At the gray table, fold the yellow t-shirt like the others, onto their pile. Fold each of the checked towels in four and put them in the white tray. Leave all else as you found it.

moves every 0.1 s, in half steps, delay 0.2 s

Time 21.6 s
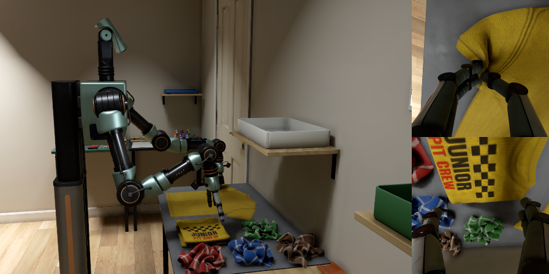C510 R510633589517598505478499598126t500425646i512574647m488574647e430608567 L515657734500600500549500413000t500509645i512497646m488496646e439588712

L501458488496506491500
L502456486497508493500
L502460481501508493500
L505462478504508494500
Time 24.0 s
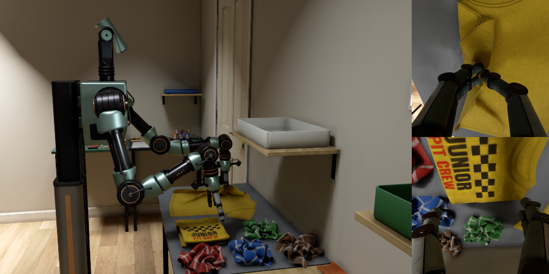C510 R510633589517599505478499598126t500425646i512574647m488574647e430608567 L524644702504599514508513401000t500508645i512497646m488497646e442588687

hold
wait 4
L500508491499504503500
L502516481498510505500
L504520476498512505500
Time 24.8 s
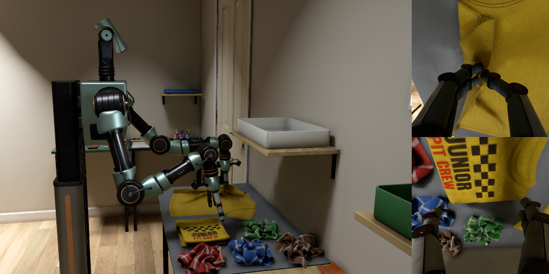C510 R510633589517599505478499598126t500425646i512574647m488574647e430608567 L524644702504599513508513401000t500508645i512497646m488497646e442588687

L502522477500510504500
L500524480498510505500
L497524484498510505500
L497526488496508506500
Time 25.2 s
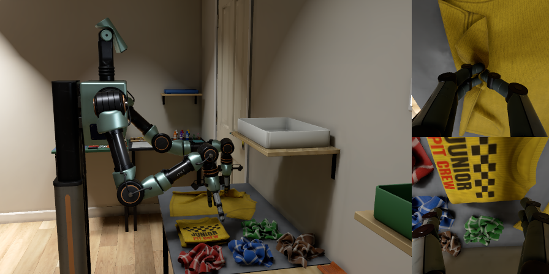C510 R510633589517599505478499598126t500425646i512574647m488574647e430608567 L525649697500599513500513401000t500508645i512497646m488497646e445586686

L495526489495508504500
L497516495
L497504499498502501500
L498498501
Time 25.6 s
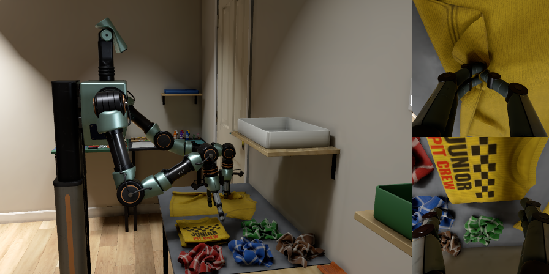C510 R510633589517599505478499598126t500425646i512574647m488574647e430608567 L525655694497599510494510401000t500508645i512497646m488497646e447583686

hold
hold
L497498495497500499500t500478487i500518490m500516491
L498498490496500497500t500490494i500505496m500503497
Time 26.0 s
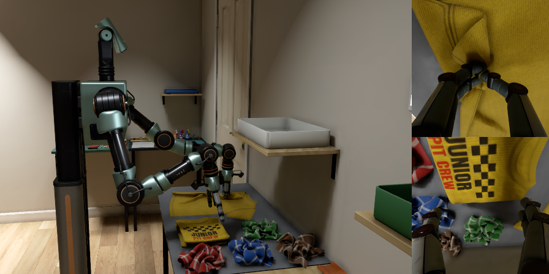C510 R510633589517599505478499598126t500425646i512574647m488574647e430608567 L525655694497599510493510401000t500508645i512497646m488497646e448582686

L496498486496500497500t500509499i500487499m500486500
L496498486496500497500t500518501i500478501m500480501
L496498486496500500500t500520501i500477501m500478501
L498496487496500500500t500512501i500486501m500487501
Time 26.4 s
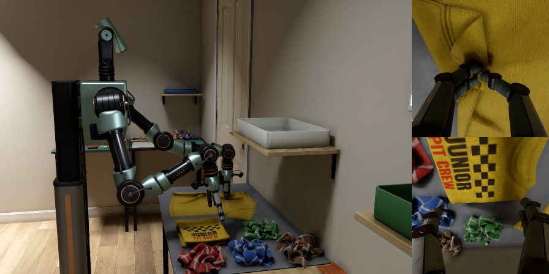C510 R510633589517599505478499598126t500425646i512574647m488574647e430608567 L524655692498600508494508400003t500512644i512491645m488490645e447583686

L498496487t500504500i500495500m500495500
L497498488496500497500
L496498486
L496496486497500499500
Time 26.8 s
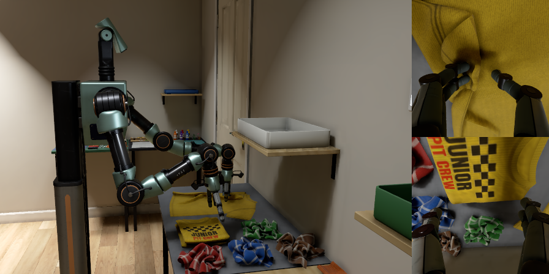C510 R510633589517599505478499598126t500425646i512574647m488574647e430608567 L524655689499600505494505400036t500527645i512474647m488474646e447584685

L497494488497500499500
L497496488496500500500
L497496488496500500500
L497494488
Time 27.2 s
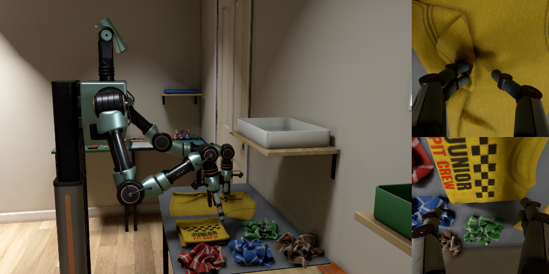C510 R510633589517599505478499598126t500425646i512574647m488574647e430608567 L524655687500600503494503400036t500527645i512474647m488475646e445585684

L497492488497500499500
L498490490496500497500
hold
hold
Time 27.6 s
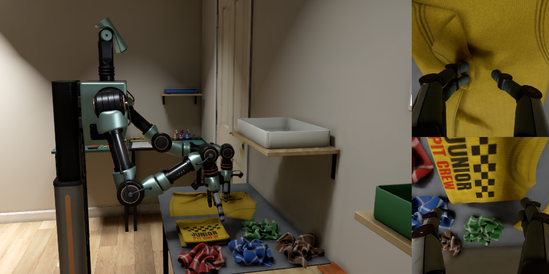C510 R510633589517599505478499598126t500425646i512574647m488574647e430608567 L524654684500600501494501400036t500527645i512474647m488475646e445585683

L498498501
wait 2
L489478510491498500500
L476454520480498496500
L460448532482500495500
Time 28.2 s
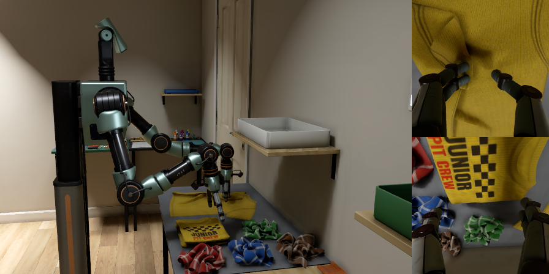C510 R510633589517599505478499598126t500425646i512574647m488574647e430608567 L524653684500600500494500400036t500527645i512474647m488475646e444585682

L445460537488502494500
L436474537
L433484536499502498500
L432490534501504497500
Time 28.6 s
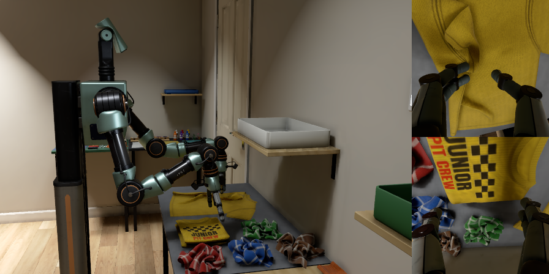C510 R510633589517599505478499598126t500425646i512574647m488574647e430608567 L517644689504599489494489401036t500527645i512474647m488475646e436593686

L430492533503506496500
L429492532503506496500
L428494530
L428496530502504499500
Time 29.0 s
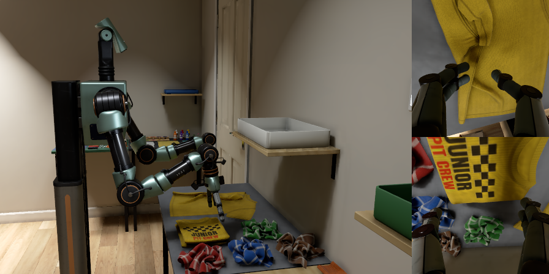C510 R510633589516599505478499598126t500425646i512574647m488574647e430608567 L503642696506599489491490401036t500527645i512474647m488475646e423601688

L427496528502504499500
L425498524504504500500
L424500523505502502500
L427506519506502504500
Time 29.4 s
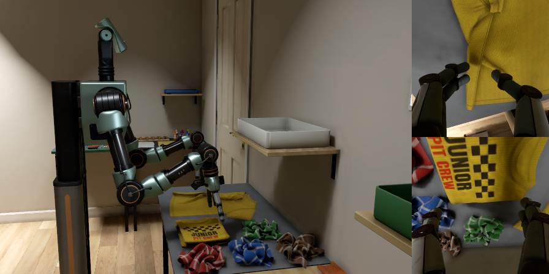C510 R510633589517599505478499598126t500425646i512574647m488574647e430608567 L489641703508599490488491401036t500527645i512474647m488475646e410607692

L425512515508502507500
L429518514509502509500
L428524512509502509500
L439536511506500508500
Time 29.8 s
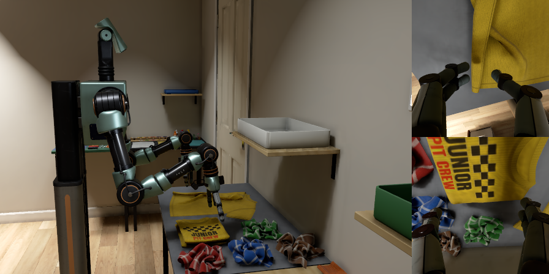C510 R510633589517599505478499598126t500425646i512574647m488574647e430608567 L474642707505600495486496401036t500527645i512474647m488475646e397610694

L454550511504500505500
L472542507
hold
L497502499
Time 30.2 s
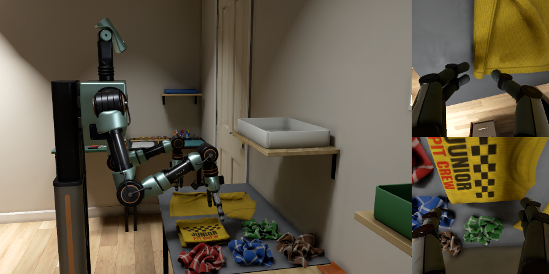C510 R510633589517599505478499598126t500425646i512574647m488574647e430608567 L461650710500600500486500401036t500527645i512474647m488475646e385610695

hold
hold
L498504501
L501510502
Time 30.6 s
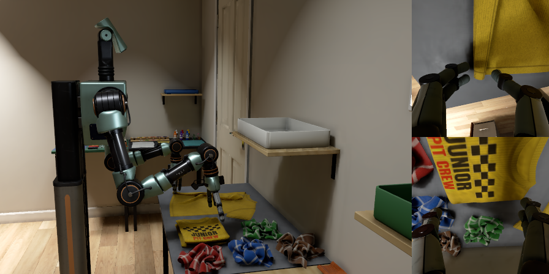C510 R510633589517599505478499598126t500425646i512574647m488574647e430608567 L460653710500600500486500401036t500527645i512474647m488475646e383610695

L503516501
L507516501
L504512500
hold
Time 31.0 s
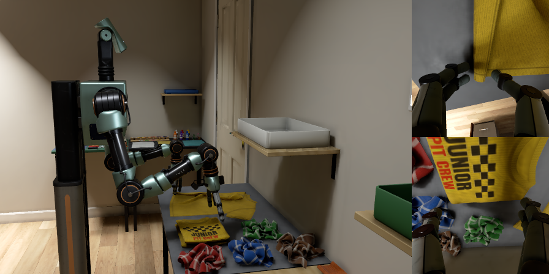C510 R510633589517599505478499598126t500425646i512574647m488574647e430608567 L460655710500600500486500401036t500527645i512474647m488475646e383610695

L497500499
hold
Lt500499500i500502500m500501500
Lt500495500i500505500m500504500
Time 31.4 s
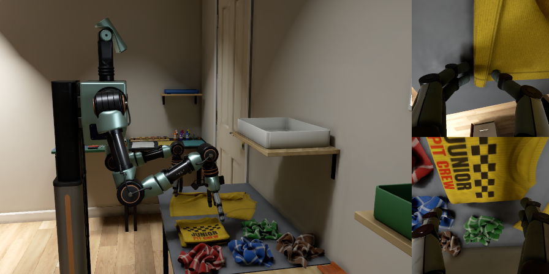C510 R510633589517599505478499598126t500425646i512574647m488574647e430608567 L461657710500600500486500401036t500527645i512474647m488475646e384610695

Li500505500
Lt500495500i500505500m500504500
Lt500495500i500505500m500504500
Lt500495500i500505500m500504500
